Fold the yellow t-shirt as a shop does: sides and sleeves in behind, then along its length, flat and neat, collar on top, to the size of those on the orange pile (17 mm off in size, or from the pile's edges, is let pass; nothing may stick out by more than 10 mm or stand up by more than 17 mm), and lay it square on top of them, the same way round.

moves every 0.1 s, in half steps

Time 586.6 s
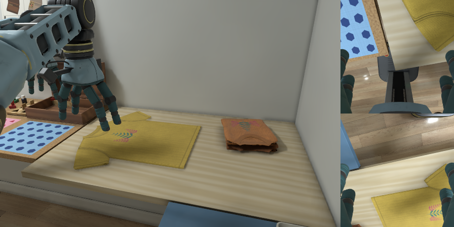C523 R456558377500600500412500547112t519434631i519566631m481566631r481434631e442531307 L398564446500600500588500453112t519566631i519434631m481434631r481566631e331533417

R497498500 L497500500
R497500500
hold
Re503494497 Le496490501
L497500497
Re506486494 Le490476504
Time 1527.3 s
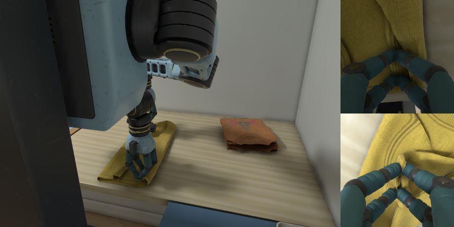C523 R474603475500600500596501527000t520499629i519511633m481506632r481493632e520540415 L479616405500600500592500461000t518502631i519493633m481495632r481504632e412549439

Lr500459463
L501498499
L500494497t500471479
L499490499
L497486500
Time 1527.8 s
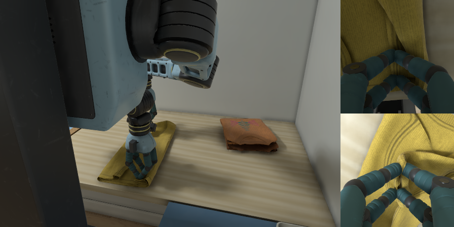C523 R474603475499600500596501527000t520499629i519511633m481506632r481493632e520540415 L479615405500600500592500461000t518502631i519493633m481495632r481504631e412549439

L496482501
L493480501
L490480501
L489482503
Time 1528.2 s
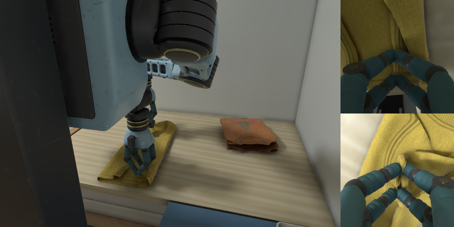C523 R474603475499600500596501527000t520499629i519511633m481506632r481493632e520540415 L478612406500600500592500461000t518502631i519493633m481495632r481504631e411548440

hold
hold
Lt500502501i500503498m500501499r500500499
hold
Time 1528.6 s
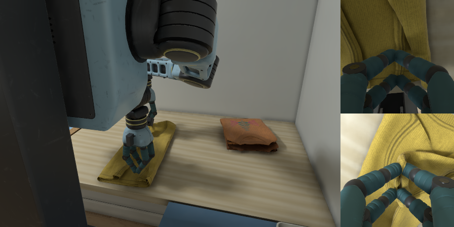C523 R474603475500600500596501527000t520499629i519511633m481506632r481493632e520540415 L477611406500600500592500461000t518504632i519492633m481494633r481506632e410547441

Lr500499500
Lt500499499i500505498m500504498r500497499
Lt500497498i500508497m500507497r500493498
Lr500494497
Lt500496498i500509496m500507496r500493497
Lt500498499i500505497m500505498r500496498
hold
Li500506497m500505498
Lm500506497r500495498
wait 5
Lm500505497
hold
hold
Lt500498498r500495497
hold
Lm500506497
L499498499t500498499m500505498r500496498
L497496500t500507501i500496499m500496500r500505500
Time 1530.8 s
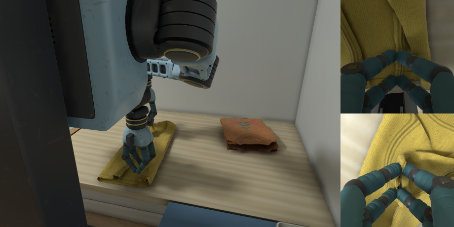C523 R474603475499600500596501527000t520499629i519511633m481506632r481493632e520540415 L477611406500600500592500461000t518505630i519493632m481493631r481506631e410547441

L497494500500498500500t500521502i500481500m500480501r500520501
L494494500500496500500t500525501i500472500m500472500r500529500
L493494501t500522500
L493496501500496500500t500512499i500486499r500514499
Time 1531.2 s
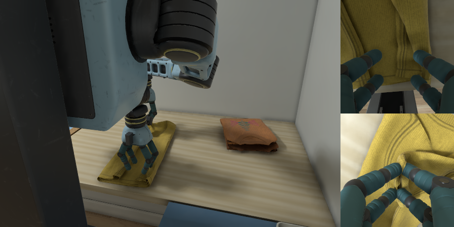C523 R474603475499600500596501527000t520499629i519511633m481506632r481493632e520540415 L476610407500600500593500463044t518530632i519470632m481470632r481530632e409547441

L491496503500496500500
L491496503500494500500i500498499
L490496501500494500500
L490498501500494500500r500499500
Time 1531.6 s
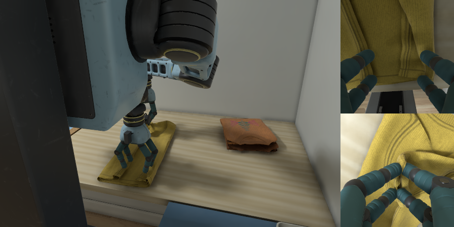C523 R474603475499600500596501527000t520499629i519511633m481506632r481493632e520540415 L475609407500600500594500465054t518535631i519465631m481465631r481535631e408547442

L489500503501494501500t500499500i500501500m500501500
L489506503501494501500
L487512501500494500500
L489516500500494500500
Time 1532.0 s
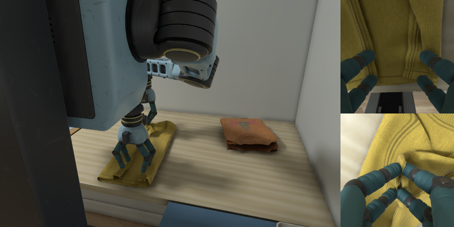C523 R474603475499600500596501527000t520499629i519511633m481506632r481493632e520540415 L473610408499600500595501469053t518534631i519466631m481465631r481535631e406547442

L492518500
L494518500
L497518500501498499500
L499514499
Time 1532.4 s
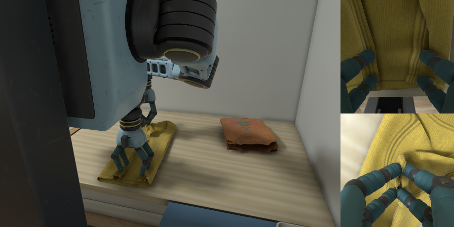C523 R474603475500600500596501527000t520499629i519511633m481506632r481493632e520540415 L472613408499600500596501471053t518534631i519466631m481466631r481534631e405548441

L499512499
L500510497500500500500
L501510499
L501508499
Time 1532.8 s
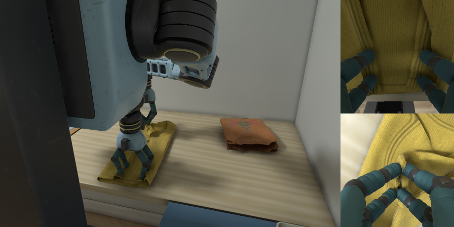C523 R474603475500600500596501527000t520499629i519511633m481506632r481493632e520540415 L472615408500600500596500471053t518534631i519466631m481466631r481534631e405549441

L500508500
hold
hold
L499502499
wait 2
Lt500499500i500501500m500501500r500499500
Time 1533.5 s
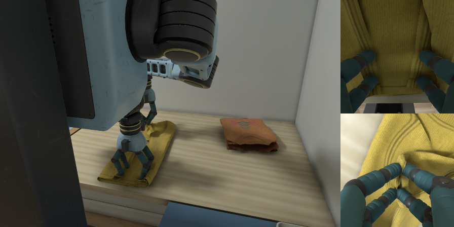C523 R474603475500600500596501527000t520499629i519511633m481506632r481493632e520540415 L472616408500600500596500471052t518534631i519466631m481466631r481534631e404549441

Lt500489498i500516497m500517497r500484497
Lt500479495i500530491m500531491r500469491
Lt500474492i500537486m500537486r500463486
L499502499t500484495i500522492m500522492r500478492
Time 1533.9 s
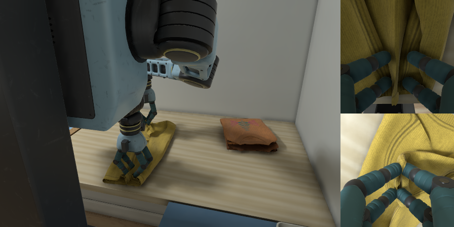C523 R474603475500600500596501527000t520499629i519511633m481506632r481493632e520540415 L472616408500600500596500471018t518519628i519485627m481486627r481515627e404549441

L499500499t500494500i500506500m500506500r500494500
L496500499t500499502i500500503m500504501r500496501
Lt500502502i500495504m500499502r500501502
Lt500509503i500487505m500490503r500510503
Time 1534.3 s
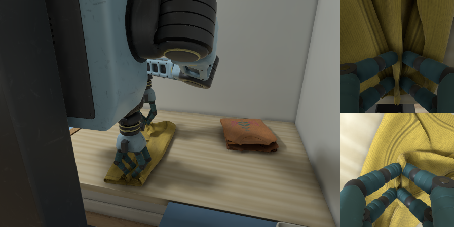C523 R474603475500600500596501527000t520499629i519511633m481506632r481493632e520540415 L472616408500600500596500471004t518512628i519493626m481490628r481510628e404549441

L499500499t500513503i500482505m500485504r500515504
Lt500512502i500485503m500484503r500515503
L499500499t500509501m500487502r500513502
Lt501507501m500490501r500510501
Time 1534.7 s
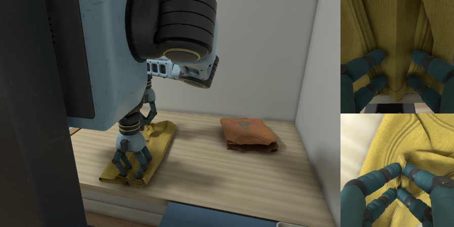C523 R474603475500600500596500527000t520499629i519511633m481506632r481493632e520540415 L471616408500600500596500471033t518525631i519476631m481476631r481524631e404549441

Lm500492501r500508501
Lt500501500i500501500m500498500r500502500
L499502499t500487497i500518495m500519495r500481495
Lt500475492i500534485m500537485r500463485
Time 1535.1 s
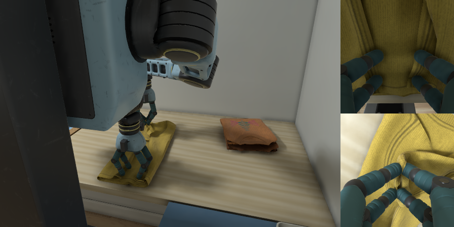C523 R474603475500600500596501527000t520499629i519511633m481506632r481493632e520540415 L471616408500600500596500471030t519525631i519479630m481475630r481525630e404549441

Lt500469486i500541474m500545474r500455474
L499500499t500480491i500527484m500529484r500471484
Lt500486495i500518491m500522489r500478489
Lt500492498i500510496m500514494r500486494
L497500500t500507505i500485507m500489505r500510505
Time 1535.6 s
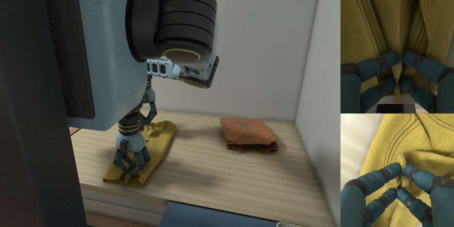C523 R474603475500600500596501527000t520499629i519511633m481506632r481493632e520540415 L471616409500600500596500471000t519511627i519495625m481492627r481509627e404549441

Lt500509505i500483507m500487505r500512505
L496500499t500504502i500492504m500495503r500505503
Lt500495498i500509497m500509497r500492497
L497502500t500490496i500518493m500517494r500484494
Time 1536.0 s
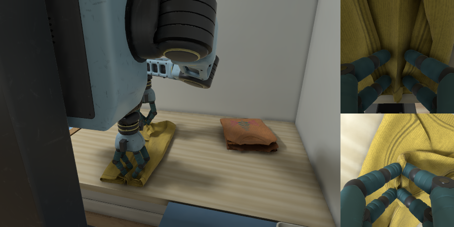C523 R474603475500600500596500527000t520499629i519511633m481506632r481493632e520540415 L471616409500600500596500471013t519515630i519486630m481486630r481514630e403549441

Lt500492497i500514495m500513495r500488495
Lt500495498i500509496m500510496r500490496
L499500499t500497499i500506498m500507497r500492497
Lt500498500i500503499m500505499r500495499
Lt500499500i500502500m500503499r500496499
L499500499t500500501i500500501m500502500r500498500
Li500500501m500501500r500499500
Lt500501500i500499500m500500501
Lt500501500i500499500r500499500
Li500499501r500500501
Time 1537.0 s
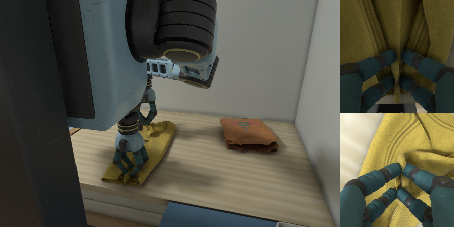C523 R474603475500600500596501527000t520499629i519511633m481506632r481493632e520540415 L470616409500600500596500471005t519512630i519491630m481490630r481510630e403549441

Lt500501501i500499501m500499500
Li500498501r500501501
Lt500503501i500496501m500496501r500503501
L500502497t500504501i500493501m500494501r500506501
Li500493501m500494501r500506501
Lt500504500i500495500m500494500r500507500
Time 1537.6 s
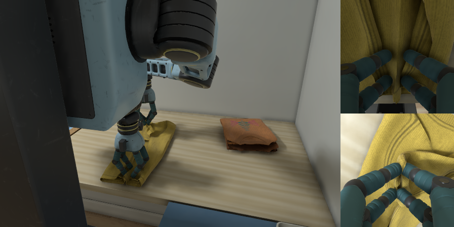C523 R474603475500600500596500527000t520499629i519511633m481506632r481493632e520540415 L470616409500600500596500471014t519515631i519485631m481485631r481514631e403549441

Lr500506501
Lm500496501r500506501
Lt500504501i500498500m500495501r500506501
L501502499t499505501i500497500m500494501r500507501
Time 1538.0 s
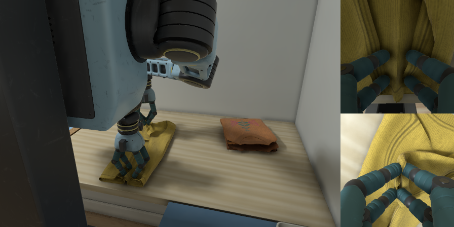C523 R474603475500600500596501527000t520499629i519511633m481506632r481493632e520540415 L470616409500600500596500471020t519518631i519483631m481482631r481518631e403549441

Lr500507501
L503502497t500506500i500496500m500492500r500508500
L503502497t500506500r500507500
L503502497
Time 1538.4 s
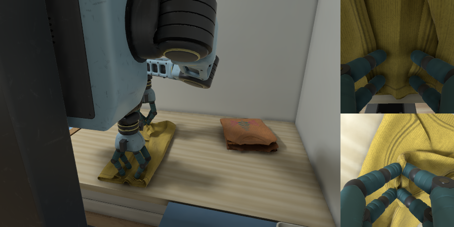C523 R474603475500600500596500527000t520499629i519511633m481506632r481493632e520540415 L471616409500600500596500471029t518524631i519479631m481476631r481525631e403549441

Lt500505500i500496500m500494500r500506501
Lr500505501
L501502499t500505500i500495500m500494501r500507501
L503502497t500504500
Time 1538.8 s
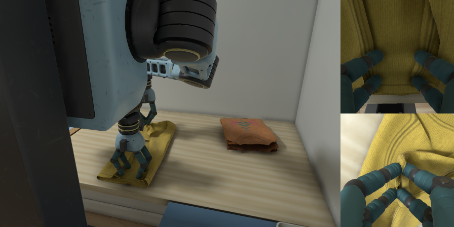C523 R474603475500600500596500527000t520499629i519511633m481506632r481493632e520540415 L471616409500600500596500471038t518529631i519475631m481471631r481528631e403549441

Lt500505500i500496500m500495500r500507500
L503502497t500505500i500496500m500494500r500507500
L503502497t501505500i500496500m500494500r500507500
L504502496t501505500i500496500m500493500r500507500
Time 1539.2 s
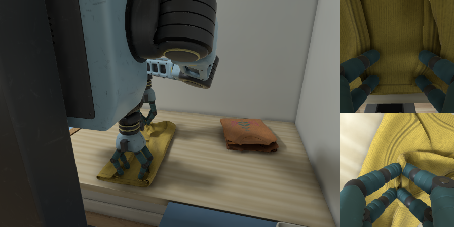C523 R474603475500600500596500527000t520499629i519511633m481506632r481493632e520540415 L471616409500600500596500471047t519534631i519471631m481467631r481533631e404549441

Lt500505500i500495500m500493500r500507500
Lt500505500i500495500m500493500r500507500
L503500497
hold
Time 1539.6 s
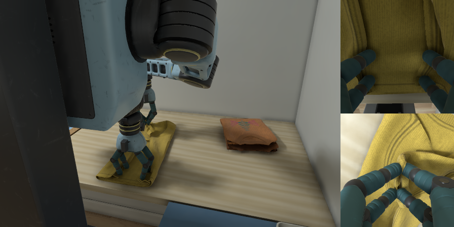C523 R474603475500600500596500527000t520499629i519511633m481506632r481493632e520540415 L472616408500600500596500471056t519538631i519466631m481462631r481538631e404549441

Lt500496500i500508499m500507500r500494500
Lt500487499i500519497m500520498r500480498
Lt500479496i500530491m500531492r500469492
Lt500480496i500526491m500528492r500471492
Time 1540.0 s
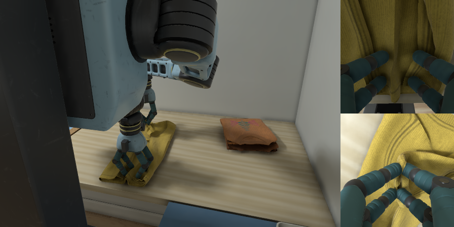C523 R474603475500600500596501527000t520499629i519511633m481506632r481493632e520540415 L472616408500600500596500471018t519522629i519488626m481484627r481517627e404549441

Lt500488498i500514496m500515496r500484496
Lt500495500i500503501m500503501r500497501
Lt500500502i500496505m500497503r500503503
Lt500502502i500494504m500496503r500504503
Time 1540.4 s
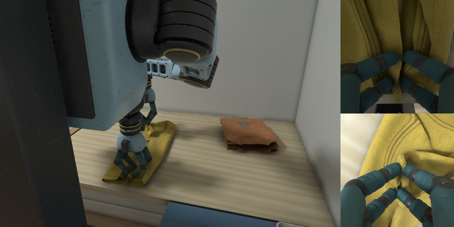C523 R474603475500600500596501527000t520499629i519511633m481506632r481493632e520540415 L472616408500600500596500471005t519515629i519493627m481489627r481511627e405549441

Lt500502502i500495504m500496503r500504503
hold
Li500498502m500498502r500503502
hold
Li500499501m500499501
hold
R499498499 Lt500501501
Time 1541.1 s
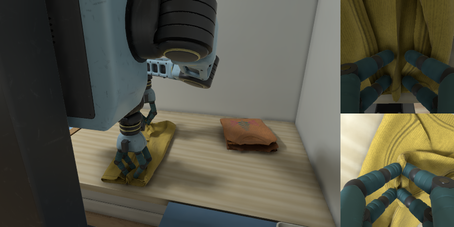C523 R474603475500600500596501527000t520499629i519511633m481506632r481493632e520540415 L472616408500600500596500471012t519516630i519488630m481485631r481514630e404549441

R496500499 Li500499500m500499500
R494500500500498500500
R493502501
R491502503501496499500
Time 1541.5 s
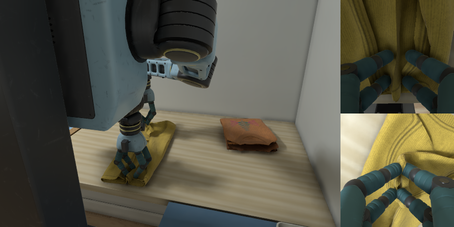C523 R473604476500600500596501527000t520499629i519511633m481506632r481493632e519539415 L472616408500600500596500471013t519517631i519488630m481484631r481514630e404549441

R490504504501496499500
R487504504500494500500
R487506504500494500500
R487508504
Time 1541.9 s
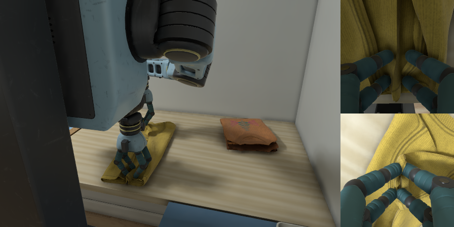C523 R471605477500600500595500531000t520499629i519511633m481506632r481493632e516539416 L472616408500600500596500471013t519517631i519488630m481484630r481515630e404549441

R490510504500496500500
R491512503500496500500
R493510501
R494510500
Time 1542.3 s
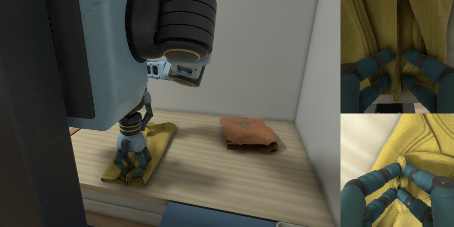C523 R470607478500600499595500532000t520499629i519511633m481506632r481493632e513539416 L472616408500600500596500471013t519517631i519488630m481484630r481515630e404549441

R497508500501498501500
R497506500
Lr500501501
hold
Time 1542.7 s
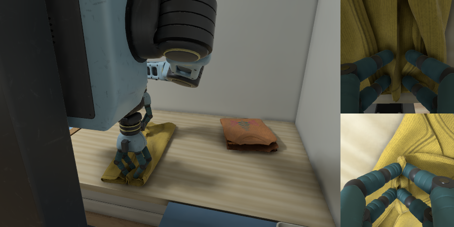C523 R469608478499600500594501533000t520499629i519511633m481506632r481493632e512539416 L472616408500600500596500471013t519517631i519488630m481484631r481514630e404549441

hold
R500504497
R499510496
R499516496
R499516496
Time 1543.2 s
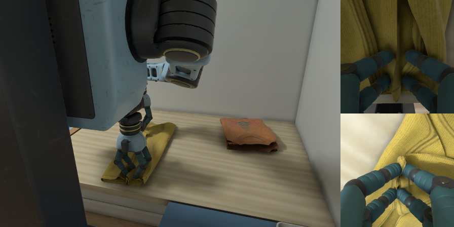C523 R469610478499600500594501533000t520499629i519511633m481506632r481493632e512540416 L472616408500600500596500471013t519517631i519488630m481484631r481514630e404549441

R500516494
R500514494t498525483i500455463m500458464r500542464
R500510494t499517489i500464474m500467475r500533475
R499506496t499502498i500483490m500487491r500514491
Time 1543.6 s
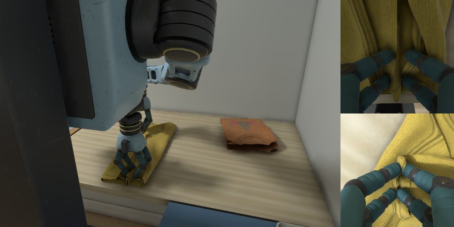C523 R469612477499600500594501533000t520498628i519511633m481506632r481493632e511541415 L472616408500600500596500471013t519517631i519488630m481484631r481514630e404549441

R496502496t499486502i500504498m500509499r500492499
R496500496t499489503i500501498m500507500r500495499
R496498496t499481503i500511499m500516501r500486500
R496498496t499492501i500507500m500509500r500492500
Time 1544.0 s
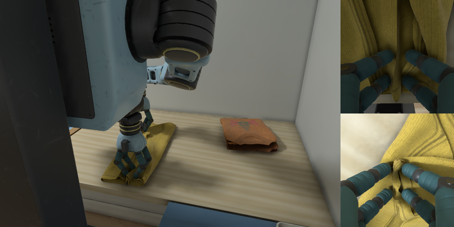C523 R468613477499600500594501533018t519482631i519516631m481516631r481484631e510541415 L472616408500600500596500471013t519517631i519488630m481484631r481514631e404549441

R496498496t499491500i500510500m500510500r500490500
R493498496t500496500m500505500r500495500
R493496496t500495500i500506500m500505500r500494500
Ri500505500m500504500r500496500
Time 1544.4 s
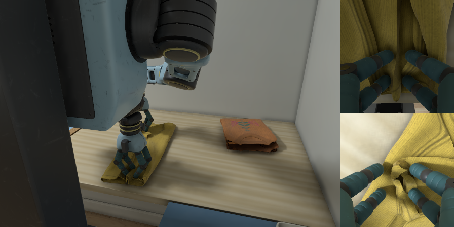C523 R467612477499600500594501533032t519476631i519523631m481523631r481476631e510541415 L472616408500600500596500471013t519517631i519488630m481484631r481514631e404549441

R496490496t500498500r500497500
R497486497m500502500
R499482496
R500478497
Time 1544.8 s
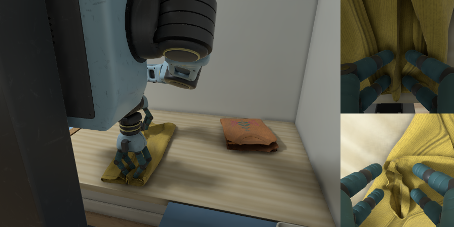C523 R466610477499600500594501533036t519474631i519526631m481526631r481474631e511540415 L472616408500600500596500471013t519517631i519488630m481484631r481514631e404549441

R500476497
R500474497
R500480497
hold
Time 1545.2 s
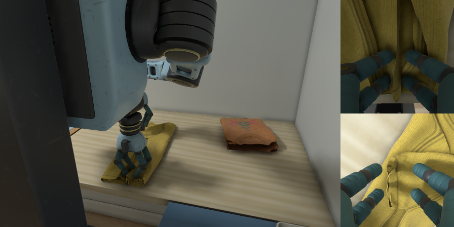C523 R466607477499600500594501533036t519474631i519526631m481526631r481474631e512539416 L472616408500600500596500471013t519517631i519488630m481484631r481514631e404549441

hold
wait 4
R499500499
hold
hold
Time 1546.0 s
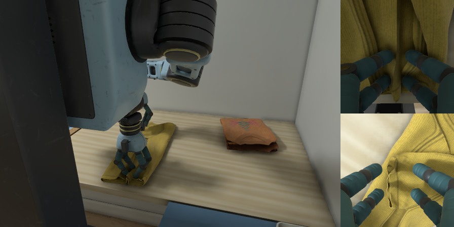C523 R466607477499600500594501533036t519474631i519526631m481526631r481474631e512539416 L472616408500600500596500471013t519517631i519488630m481484631r481514631e404549441

R500498497
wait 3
L501498499
hold
L501496499
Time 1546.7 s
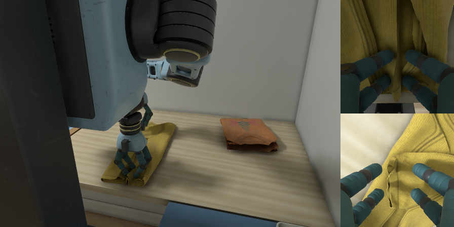C523 R466606477499600500594501533036t519474631i519526631m481526631r481474631e512539416 L472616408500600500596500471013t519517631i519488630m481484631r481515631e405549441

hold
L499496499
L499494499
L499492499t500499500
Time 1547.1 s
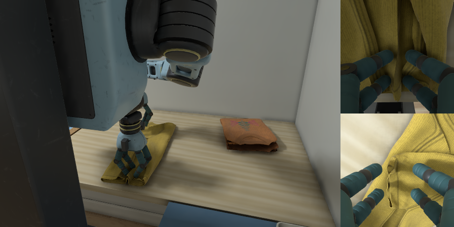C523 R466606477499600500594501533036t519474631i519526631m481526631r481474631e512539416 L472615408500600500596500471013t519517631i519488630m481484631r481515631e404549441

L500492497
L500490497t500510500i500485501m500489501r500512500
L500486497t500518500i500478501m500481501r500519500
L501480499r500517500
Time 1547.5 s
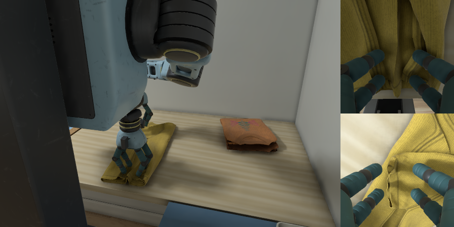C523 R466606477499600500594501533036t519474631i519526631m481526631r481474631e512539416 L472613408500600500596500471040t519529631i519473632m481472632r481527631e404548441

L501476499
L500474497
L500480497
hold
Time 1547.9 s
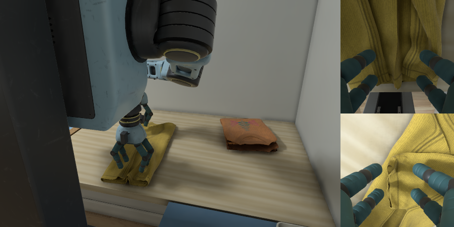C523 R466606477499600500594501533036t519474631i519526631m481526631r481474631e512539416 L472610408500600500596500471052t519534631i519466631m481466632r481534631e405547442

hold
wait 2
R504494499501502499500t500506500i500495500m500495500r500505500 L494494503t500495500i500505500m500505500r500495500
R509490497501504499500 L490486507
R514486497500508500500t500506500m500495500r500505500 L486480511500498500500t500495500i500505500m500505500r500495500
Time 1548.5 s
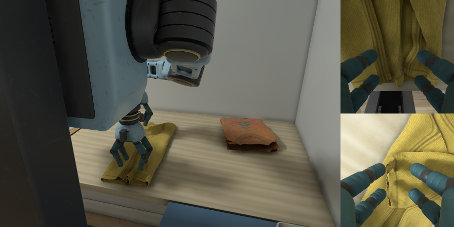C523 R467606477500600500595500532027t519480631i519522631m481522631r481478631e513539416 L471608409500600500596500471045t519530631i519470631m481469632r481531631e404546443

R517486497500508500500t500506500i500495500m500495500r500505500 L484478515t500495500i500505500m500506500r500495500
R521484499500510500500t500506500i500495500m500495500r500505500 L483480520t500495500i500506500m500506500r500495500
R523484500499512499500t500506500m500495500r500505500 L481480521500498500500t500495500i500506500m500506500r500495500
R525486500500514500500t500506500i500495500m500495500r500505500 L479486527t500495500i500506500m500506500r500495500
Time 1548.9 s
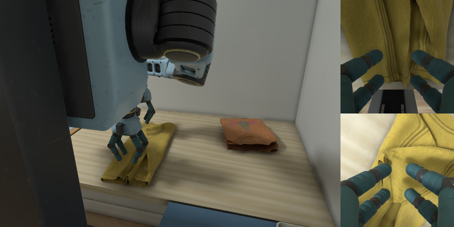C523 R471603477500600500597500526015t519487631i519518631m481517631r481483631e516538416 L468604413500600500596500472033t519524631i519476631m481476632r481525631e400544444

R527488502500516500500t500506500i500495500m500495500r500505500 L478492532500496500500t500495500i500506500m500506500r500495500
R531490503500516500500t500506500m500495500r500505500e516504496 L477496542t500495500i500506500m500506500r500495500
R534490506500518500500t500506500i500495500m500495500r500505500 L475496549501496501500t500495500i500506500m500506500r500495500
R538492507500520500500i500495500m500495500r500505500 L475496558501496501500t500495500i500506500m500506500r500495500
